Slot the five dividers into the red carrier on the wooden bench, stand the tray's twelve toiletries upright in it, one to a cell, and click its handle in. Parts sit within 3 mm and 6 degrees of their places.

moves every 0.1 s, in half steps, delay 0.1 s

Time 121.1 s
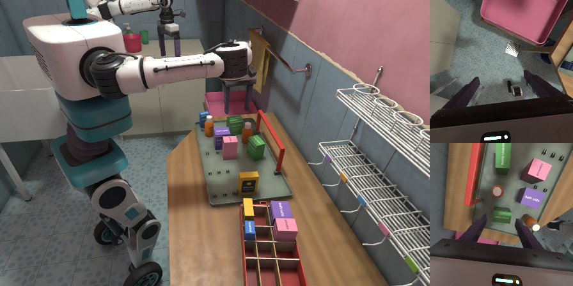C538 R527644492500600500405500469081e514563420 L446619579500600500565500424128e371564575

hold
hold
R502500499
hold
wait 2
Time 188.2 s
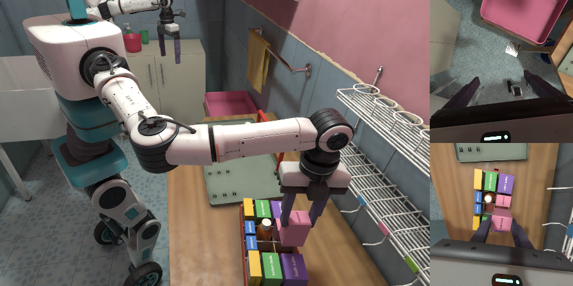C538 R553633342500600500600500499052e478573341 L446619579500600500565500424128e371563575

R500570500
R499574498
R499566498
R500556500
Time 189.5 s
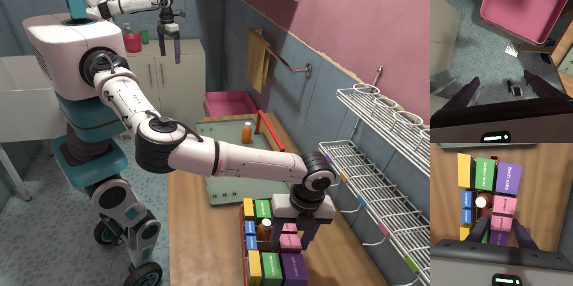C538 R553654342500600500600500499065e479573342 L446619579500600500565500424128e371563575

R498456505
R499442514500502500477e491506496
R494448548500508500500
R490464584500514500500
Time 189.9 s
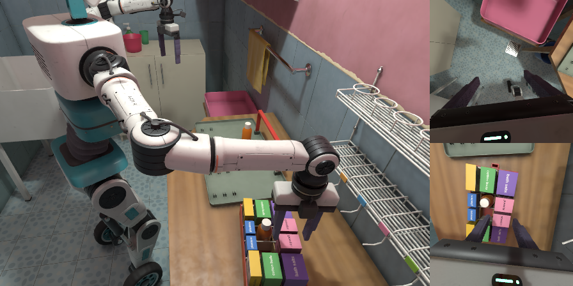C538 R552644347501600501600499496065e477574341 L446619579500600500565500424128e371562575

R489482603498518501500
R489494608501518502500
R488500609503518501500
R488502610503518501500
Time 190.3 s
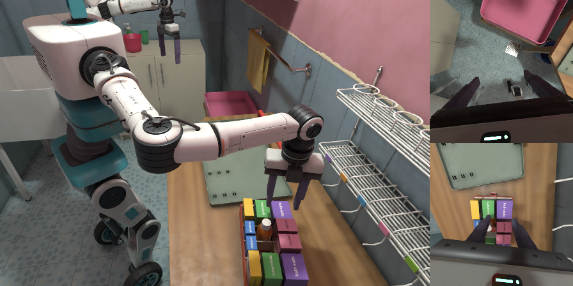C538 R550641370501600500598499483042e480572343 L446619579500600500565500424128e371562575

R488502610501518502500
R488502610501518502500
R488502610502518499500
R488502609502518499500
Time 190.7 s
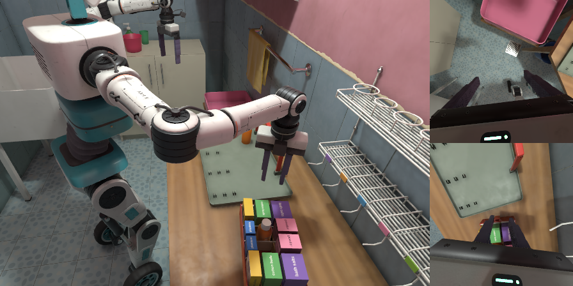C538 R548642394500600500595499469042e488571349 L446619579500600500565500424128e371562575

R488502609502518499500
R488502610501518502500
R488502609501518502500
R488502609500518500500e546486561 Le502500499
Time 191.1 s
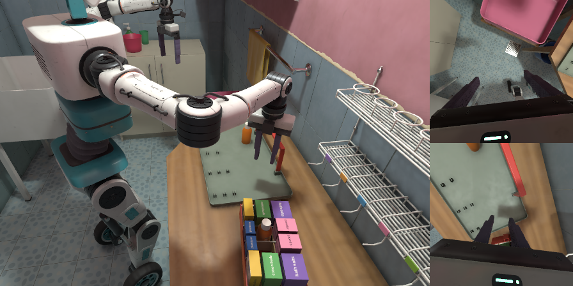C538 R545642418500600499590500457042e499569360 L446619579500600500565500424128e371562575

R488502609502518499500e545482567
R490500609502518499500
R488502609500518500500
R488502609502518499500
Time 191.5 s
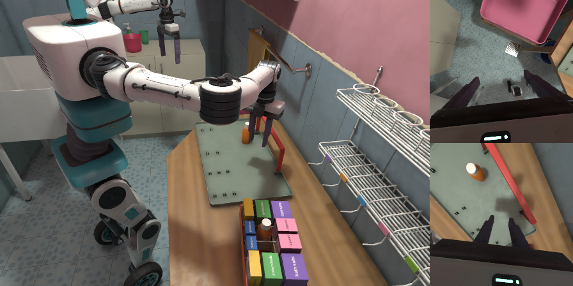C538 R543643442500600499583499445042e508566376 L446619579500600500565500424128e371562575

R489502608502518499500
R488502606502518499500
R489502599501516502500
R491502586503514501500
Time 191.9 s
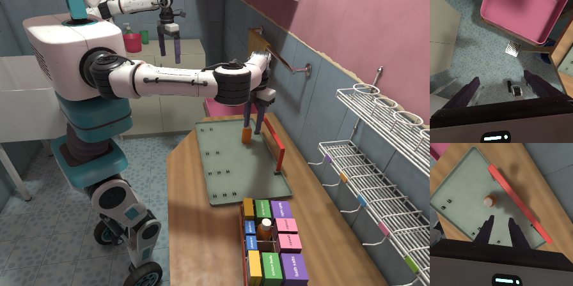C538 R540643465499600499575500434042e514566395 L446619579500600500565500424128e371562575

R494500565502510499500
R495500541501506497500
R498500522
hold
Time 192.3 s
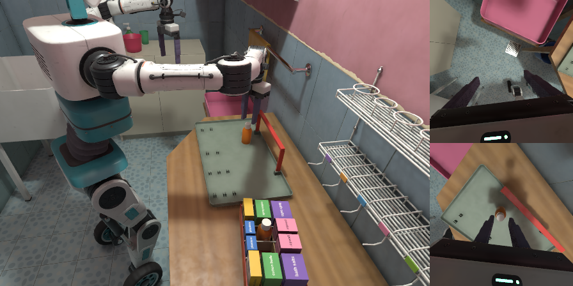C538 R539643475500600500571500430042e515566404 L446619579500600500565500424128e371562575

hold
hold
hold
R500506500
R497514499
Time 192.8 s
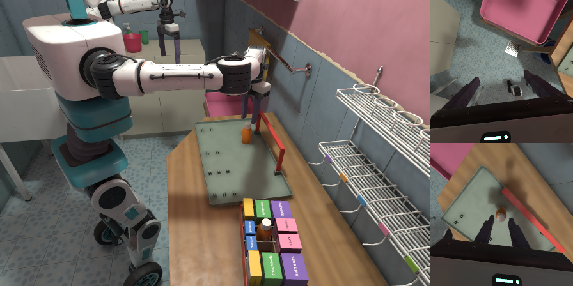C538 R539644475501600500572500430042e515566404 L446619579500600500565500424128e371562575

R497526499
R499532498
R499528498
R500518500e500498504
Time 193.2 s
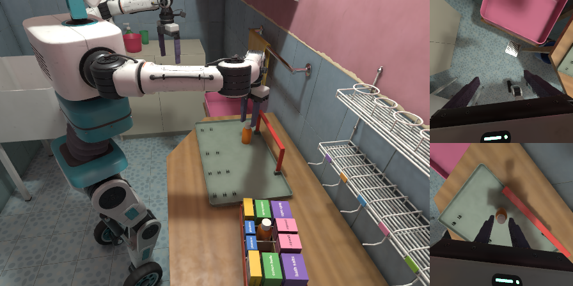C538 R539649475500600500572500430042e515569405 L446619579500600500565500424128e371563575

R500508500e501496506
hold
R500502500
R500500500501502502473
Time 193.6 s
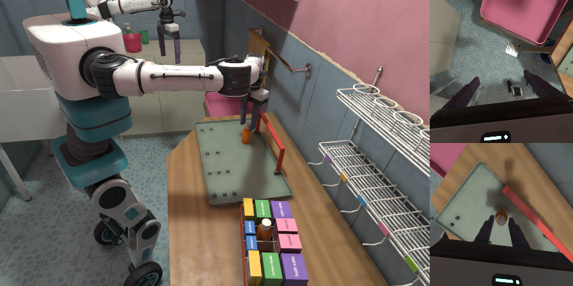C538 R539651475500600500572500430042e515568405 L446619579500600500565500424128e371562575

hold
R500500500500500500500
hold
R500500500
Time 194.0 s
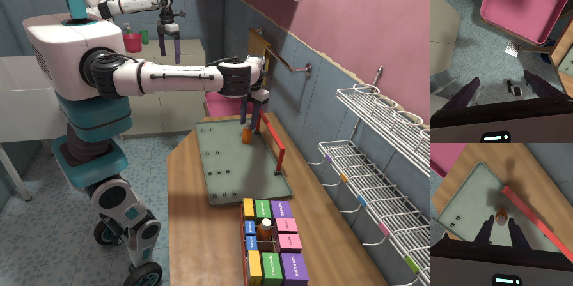C538 R539651475500600500571500430036e515568405 L446619579500600500565500424128e371562575

hold
hold
hold
R500490500
R500476500
